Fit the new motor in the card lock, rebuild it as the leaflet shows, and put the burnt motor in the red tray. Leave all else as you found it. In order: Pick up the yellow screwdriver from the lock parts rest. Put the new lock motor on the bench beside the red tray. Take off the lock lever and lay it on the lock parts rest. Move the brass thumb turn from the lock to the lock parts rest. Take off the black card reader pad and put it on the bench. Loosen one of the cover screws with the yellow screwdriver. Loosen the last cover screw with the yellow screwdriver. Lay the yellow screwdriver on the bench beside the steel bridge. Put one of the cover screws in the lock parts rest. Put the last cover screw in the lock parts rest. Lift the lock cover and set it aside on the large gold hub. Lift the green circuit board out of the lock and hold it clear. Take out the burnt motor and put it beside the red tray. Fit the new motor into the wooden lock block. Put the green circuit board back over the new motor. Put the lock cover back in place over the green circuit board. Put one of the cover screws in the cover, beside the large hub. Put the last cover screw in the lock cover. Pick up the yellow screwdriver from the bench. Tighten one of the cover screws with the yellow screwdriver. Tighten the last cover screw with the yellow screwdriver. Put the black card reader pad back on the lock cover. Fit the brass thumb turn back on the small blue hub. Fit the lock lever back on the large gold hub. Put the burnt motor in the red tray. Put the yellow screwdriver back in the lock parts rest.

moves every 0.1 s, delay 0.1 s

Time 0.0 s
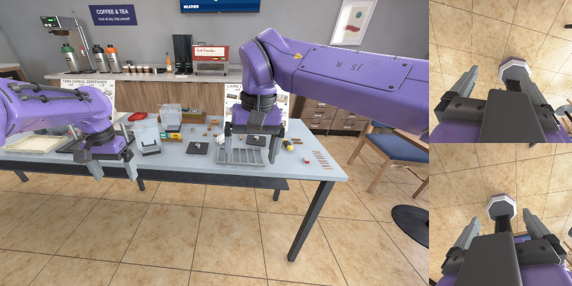C531 R521561329500600500600500496094e579522270 L427586340500600500600500496094e443512259 E502532

hold
R500498500 L500498500
R500494500e500494500 L500494500e500494500
R500488500e500488500 L500488500e500488500
R500481500e501480500 L500481500e500480500
R500475499e500475500 L500475500e500475500
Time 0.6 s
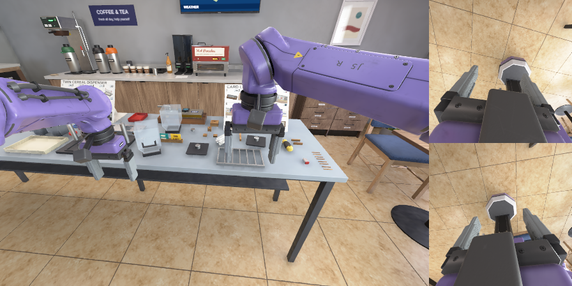C531 R521561329500600500600500496094e578522270 L427586340500600500600500496094e443511259 E502532

R500469499e499472499 L500469500e500472499
R500466500e498471499 L500466500e500471499
R500467500e498471499 L500467500e500471499
R500470500e499471500 L500470499e500471499
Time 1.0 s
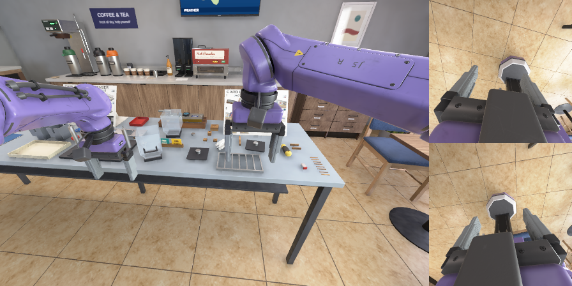C531 R521559329500600500600500496094e578522270 L427585340500600500600500496094e443511259 E502532

R500472500e500471500 L500472499e500471500
R500472500e500471500 L500472500e500471500
R500471500e500471500 L500471500e500471500
R500471500e500471500 L500470500e500471500
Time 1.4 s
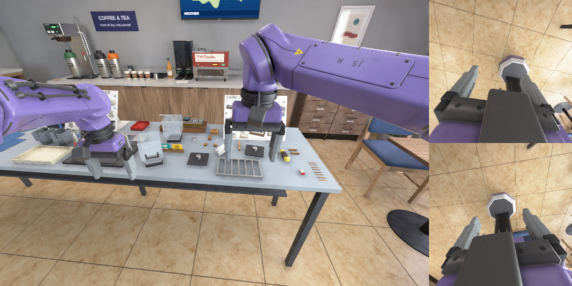C531 R521559329500600500600500496094e578522270 L427585340500600500600500496094e443511259 E502532

R500470500e500471500 L500470500e500471500
R500471500e500471500 L500471500e500471500
R500471500e500471500 L500471500e500471500
R500471500e500471500 L500471500e500471500
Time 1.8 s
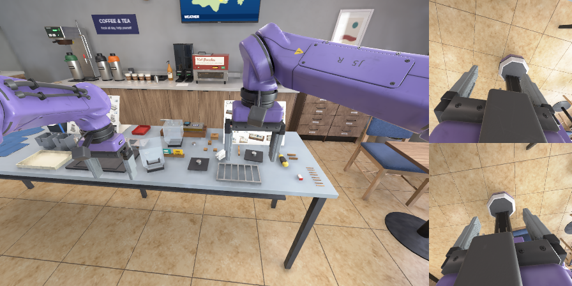C531 R521559329500600500600500496094e578523270 L427585340500600500600500496094e443512259 E502532

R500472500e501471500 L500472500e500471500
R500471499e500471500 L500471500e500471500
R500471499e500472500 L500471499e500471500
R500472500e500472500 L500472499e500472500
